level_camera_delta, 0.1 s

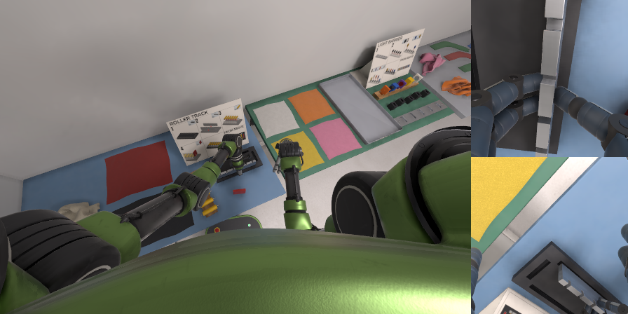R 234 854 374, -1 100 0, -30 0 -95, 126, tips 0 -75 146, 12 74 147, -12 74 147. L 7 954 353, -2 100 6, 38 6 -92, 6, tips 0 10 142, 12 -12 145, -12 -12 145. Base. Head -9 66. Camera 1817, 0 91 41, 100 0 0

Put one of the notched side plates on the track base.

R500500499500500500500t500500500i500500500m500500500 L500500500500500500494t500478488i500520490m500520490 B500500500
